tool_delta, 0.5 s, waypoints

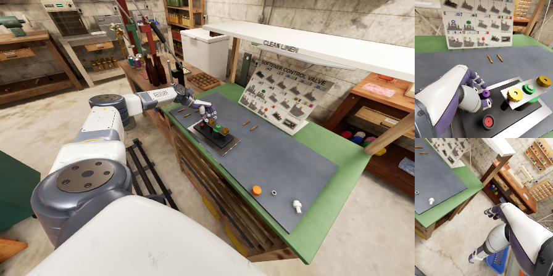R 420 206 -97, 0 100 0, 60 0 80, 96, tips 15 -12 123, 21 106 124, 4 106 125, -13 107 122, -28 104 102. L 23 489 586, 41 74 -53, -79 0 -62, 14, tips 15 -27 124, 15 -67 126, 6 -43 70, -10 -41 64, -22 -39 57. Base. Head 37 47. Camera 1401, 0 73 68, 100 0 0

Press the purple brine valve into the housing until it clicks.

R500500500 L509500494499428499499t500500500i500500500m500500504r500501502l501500502 B500500500 E500500
